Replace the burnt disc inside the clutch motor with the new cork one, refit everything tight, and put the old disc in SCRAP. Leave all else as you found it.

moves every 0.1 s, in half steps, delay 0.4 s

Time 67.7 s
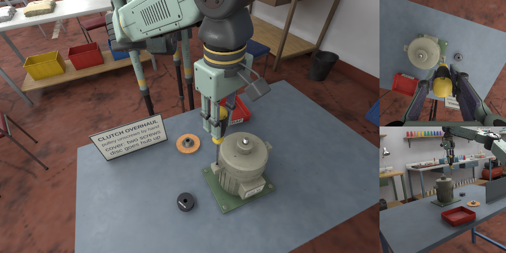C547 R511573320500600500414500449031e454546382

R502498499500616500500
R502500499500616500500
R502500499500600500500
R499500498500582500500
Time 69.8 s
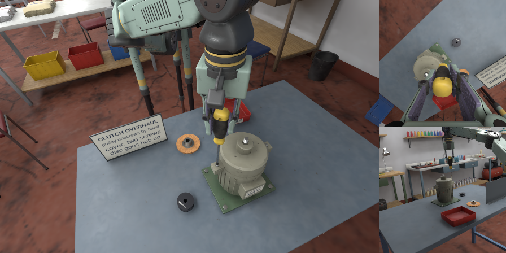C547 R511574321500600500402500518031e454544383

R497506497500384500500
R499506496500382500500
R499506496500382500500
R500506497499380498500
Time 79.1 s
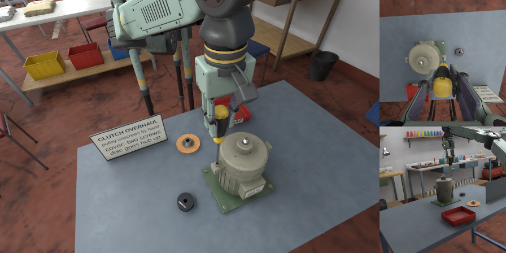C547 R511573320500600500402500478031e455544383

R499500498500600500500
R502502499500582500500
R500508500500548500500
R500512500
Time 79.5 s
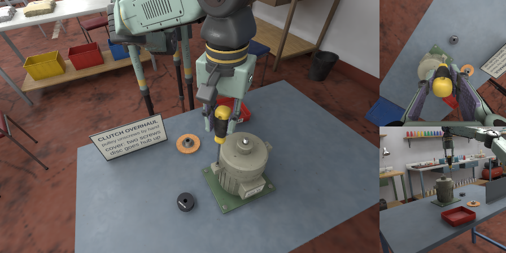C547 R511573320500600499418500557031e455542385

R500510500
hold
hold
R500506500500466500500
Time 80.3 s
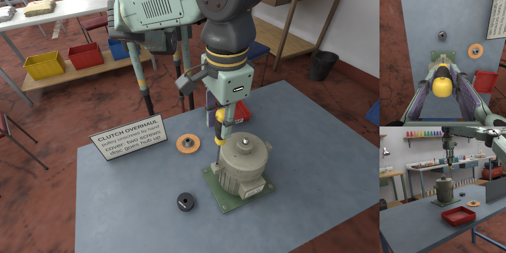C547 R511574320500600499464500593031e456541385

R497506500500382500500
R497506500500384500500
R499506498500382500500
R497506497500382500500
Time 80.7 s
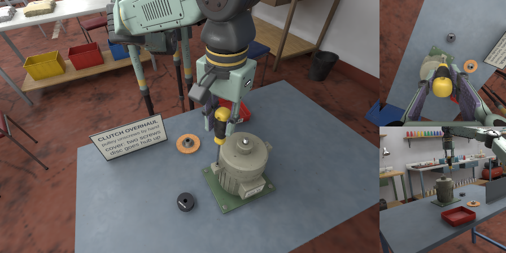C547 R511574320500600500417500556031e455543384

R497506497500382500500
R497506497500380500500
R497506497498382501500
R499506496500382500500
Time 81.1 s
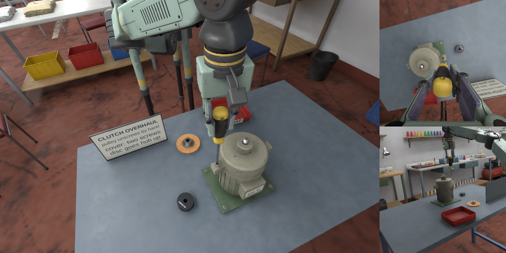C547 R511574321500600500403500476031e454545383

R499506496500384500500
R500506497500392500500
R500506497499410498500
R500506497499446498500
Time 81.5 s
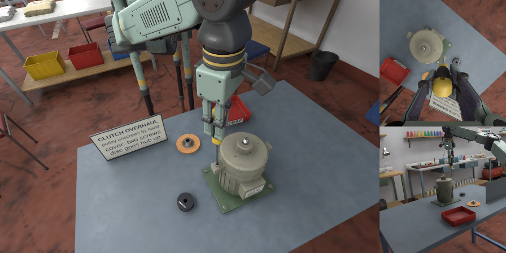C547 R510574321500600500453500412031e454547382

hold
R500506497500494500500
hold
hold
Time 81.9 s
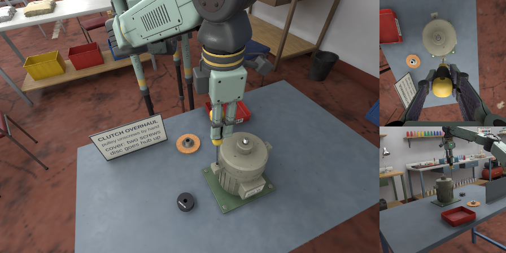C547 R510574320499600500524500403031e454549381

R502496499499500498500
R500488503499504498500
R492482515500520500500
R486484533499540498500
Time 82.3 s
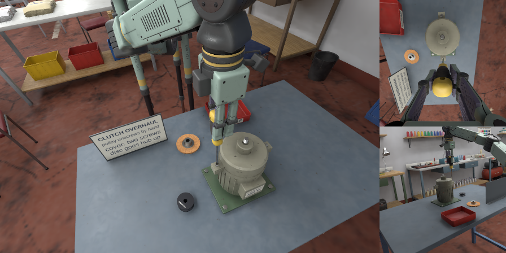C547 R510574320499600500533500406031e454549381

R485488554499566498500
R494492570500586500500
R512494581503598500500
R532498585502604499500
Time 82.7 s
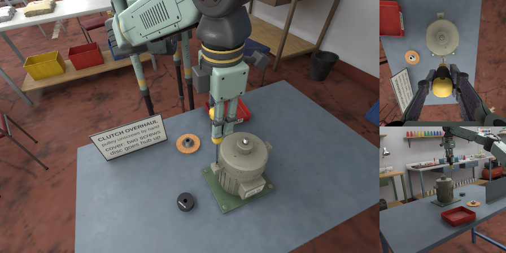C547 R509572321500600500527500404031e453548382

R550500578502606499500
R565500568502606499500
R579500549502606499500e547486497
R587498532502606499500e564510480
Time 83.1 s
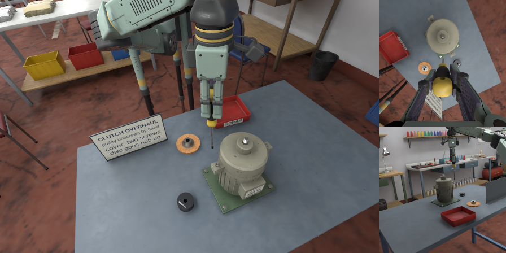C547 R508570334500600499472499404031e442544385

R593500511502608499500e581508482
R591500494500604500500e587492498
R588502474499606498500e595490502
R578502459497604500500
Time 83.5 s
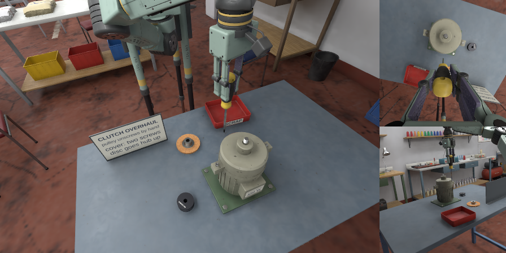C547 R521570348500600499414499450031e445539388

R561506445499596498500
R542508444497582500500
R523508452497560500500
R510506468497538500500
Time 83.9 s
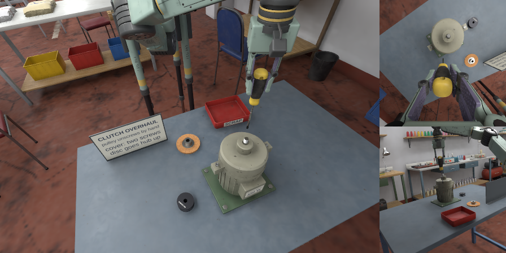C547 R540570348499600500403499523031e464539386

R502502483499518498500
R499500493
hold
R500500500
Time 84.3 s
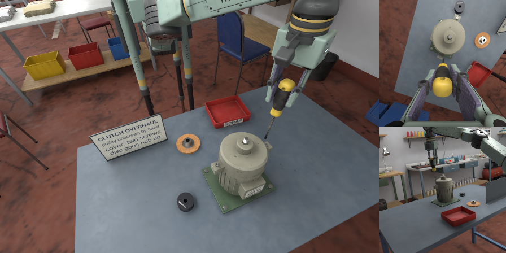C547 R550572338499600500432499573031e481541387

R500502500
R500508500
R500514500
R500516500
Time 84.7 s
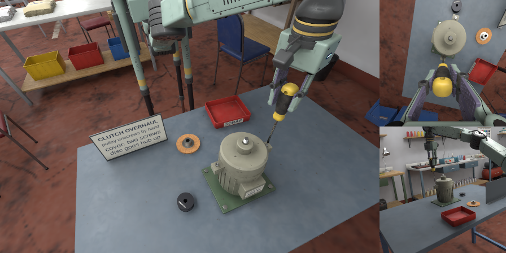C547 R550572335500600500438500579031e482541387

R500514500
hold
hold
hold
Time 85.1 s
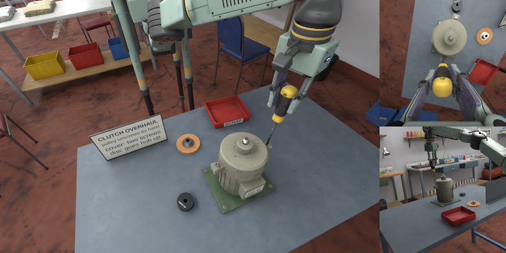C547 R550574335500600500438500579031e481542386

R502510499500468500500
R500510500500432500500
R500510500501406502500
R499510498503392500500
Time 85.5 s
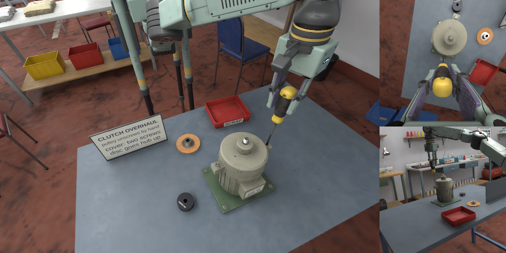C547 R550575335500600499438500578031e481542386

R499508498501382502500
R497508500500382500500
R497508500500382500500
R496508498500384500500
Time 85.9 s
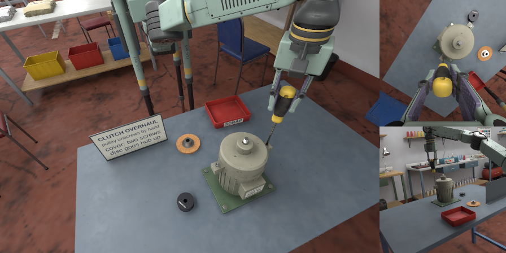C547 R550575336500600499408500540031e480543386

R497508497500382500500
R497506497500382500500
R499506496500384500500
R499506496500382500500
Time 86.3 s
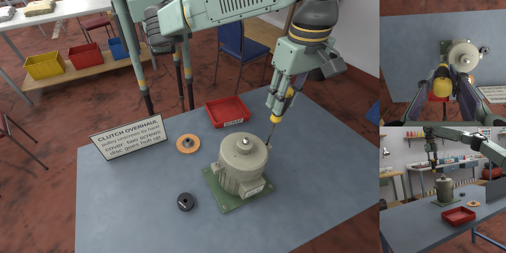C547 R549575336500600500409500459031e480545384

R499506496500384500500
R500506497500384500500
R500506497500382500500
R500506497500384500500
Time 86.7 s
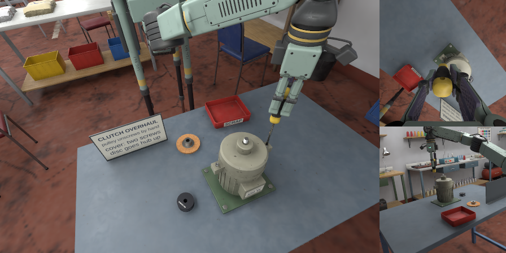C547 R549575336500600500470500405031e480547383

R501506494500384500500
R502506496500382500500
R502506496500382500500
R502506496500380500500
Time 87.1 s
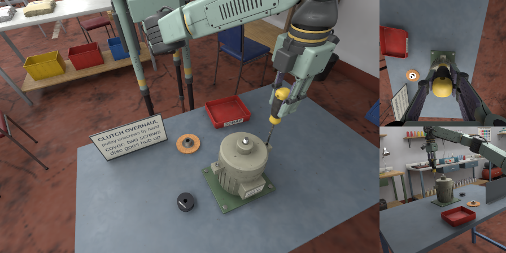C547 R549575336499600500550500414031e480549383

R502506496502382499500
R503506497502384499500
R504506499500398500500
R504506499500416500500
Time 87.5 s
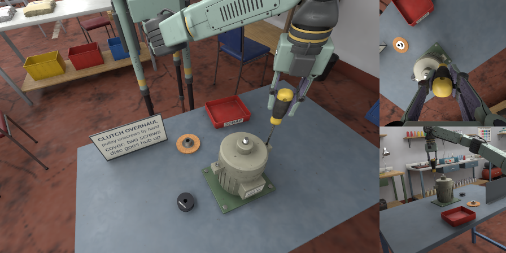C547 R549575335499600499598500479031e481550382

R503498497500454500500
R502492499502494499500
R500490500500534500500
R498492501499562498500
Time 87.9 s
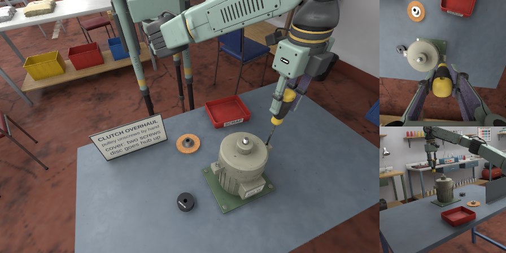C547 R549575335500600499585501553031e482551382

R497498500500588500500
R497502500500606500500
R498500501500614500500
R498498501500614500500
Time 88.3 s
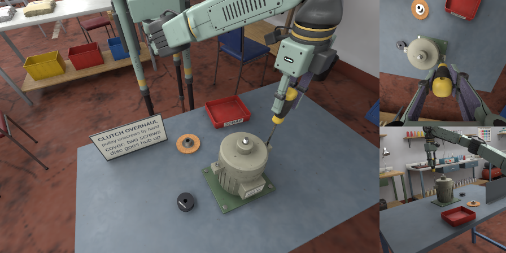C547 R549573335500600500587500550031e483550382

R497498503500616500500
R500500503499616498500
R500500503499614498500
R500500503500614500500
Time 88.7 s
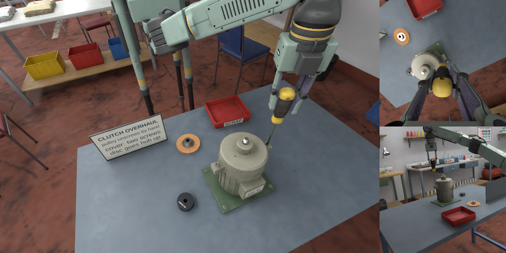C547 R549574335500600500597500477031e482549383

R500500503500616500500
R501500502500614500500
R501498502499616498500
R501498502499618498500
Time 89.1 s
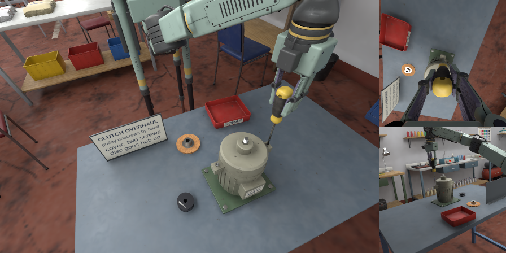C547 R549574335500600499548500412031e481548383

R501498502500616500500
R503500500502616499500
R503500500500616500500
R503500500500614500500
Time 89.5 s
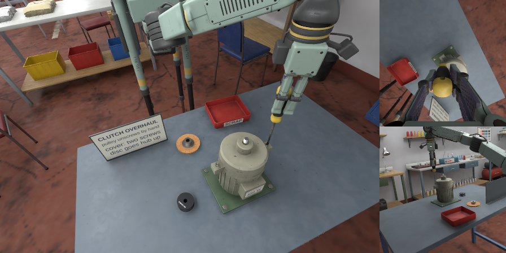C547 R549574336500600499468499405031e481547384

R503500500500616500500
R503500500500616500500
R502500499500616500500
R502498499499614498500
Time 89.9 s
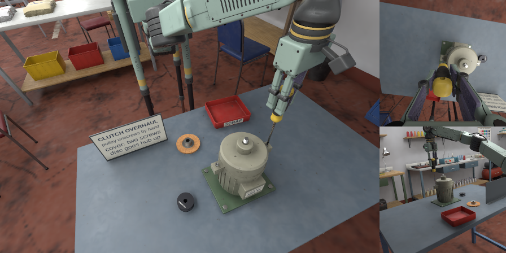C547 R549574336499600500408499460031e481545384

R502498499500598500500
R502500499500582500500
R500508500500548500500
R499514498
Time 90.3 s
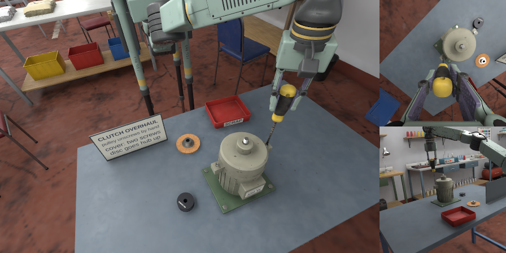C547 R550574335500600500409500540031e481544386

R499512498
R500506500500500500500
hold
hold
